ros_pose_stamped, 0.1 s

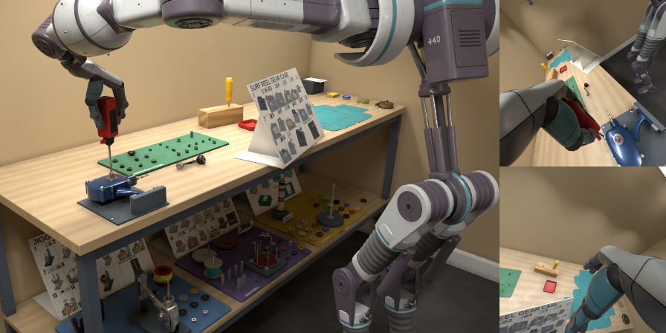R 597 68 567, 0 0 -100, 100 0 0, 119, tips 21 -14 152, 30 130 154, 6 130 155. L 356 788 220, 0 3 -100, -42 91 3, 34, tips 31 -29 153, 29 -86 154, 6 -81 153. Base. Camera -922 989 584, 83 -42 -37, -44 -90 3
right_pose: {position: {x: 0.5971, y: 0.0683, z: 0.5671}, orientation: {x: 0.708, y: 0.707, z: 0.001, w: 0.001}}
right_gripper: {position: 0.1190}
right_thumb: {thumb_x: 0.0213, thumb_y: -0.0136, thumb_z: 0.1519}
right_index: {index_x: 0.0299, index_y: 0.1296, index_z: 0.1536}
right_middle: {middle_x: 0.0058, middle_y: 0.1303, middle_z: 0.1545}
left_pose: {position: {x: 0.3561, y: 0.7884, z: 0.2201}, orientation: {x: -0.213, y: 0.977, z: 0.014, w: 0.001}}
left_gripper: {position: 0.0342}
left_thumb: {thumb_x: 0.0308, thumb_y: -0.0292, thumb_z: 0.1531}
left_index: {index_x: 0.0285, index_y: -0.0862, index_z: 0.1541}
left_middle: {middle_x: 0.0056, middle_y: -0.0814, middle_z: 0.1532}
base: {forward: 0.0000, left: 0.0000, turn_left: 0.000}

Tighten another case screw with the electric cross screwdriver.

right_pose: {position: {x: 0.5972, y: 0.0676, z: 0.5667}, orientation: {x: 0.708, y: 0.707, z: 0.001, w: 0.001}}
right_thumb: {thumb_x: 0.0212, thumb_y: -0.0135, thumb_z: 0.1519}
left_pose: {position: {x: 0.3557, y: 0.7877, z: 0.2201}, orientation: {x: -0.203, y: 0.979, z: 0.017, w: 0.000}}
left_gripper: {position: 0.0197}
left_thumb: {thumb_x: 0.0198, thumb_y: -0.0632, thumb_z: 0.1421}
left_index: {index_x: 0.0296, index_y: -0.0621, index_z: 0.1471}
left_middle: {middle_x: 0.0059, middle_y: -0.0774, middle_z: 0.1515}
base: {forward: -0.0001, left: -0.0001, turn_left: 0.000}
